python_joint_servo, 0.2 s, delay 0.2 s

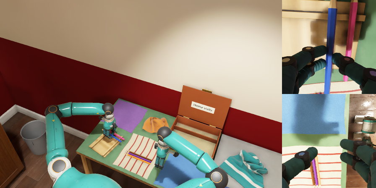R joints 141 82 -81 124 117 -93 -106, 410 -181 159, 0 0 -100, -100 0 0, 34, tips 0 -26 145, 12 25 147, -12 25 147. L joints 130 75 -90 106 -77 82 45, 522 207 59, 1 0 -100, 98 -21 1, 6, tips 0 12 145, 12 -11 147, -12 -11 147. Torso joints 296. Base. Camera -341 -406 1336, 68 32 -66, 43 -90 0
right.servo_j([2.466, 1.423, -1.414, 2.165, 2.035, -1.619, -1.853])
right.gripper.move(0.034)
right.move_thumb(0.000, -0.026, 0.145)
right.move_index(0.012, 0.025, 0.147)
right.move_middle(-0.012, 0.025, 0.147)
left.servo_j([2.268, 1.314, -1.579, 1.855, -1.339, 1.434, 0.793])
left.gripper.move(0.006)
left.move_thumb(0.000, 0.012, 0.145)
left.move_index(0.012, -0.011, 0.147)
left.move_middle(-0.012, -0.011, 0.147)
torso.move(0.296)
base.move(0.000, 0.000, 0.000)

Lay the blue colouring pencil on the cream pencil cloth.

right.servo_j([2.464, 1.423, -1.414, 2.166, 2.034, -1.617, -1.853])
right.move_thumb(0.000, -0.026, 0.146)
left.servo_j([2.326, 1.188, -1.574, 1.862, -1.310, 1.441, 0.995])
left.gripper.move(0.000)
left.move_thumb(0.000, 0.004, 0.142)
left.move_index(0.012, -0.006, 0.145)
left.move_middle(-0.012, -0.005, 0.144)
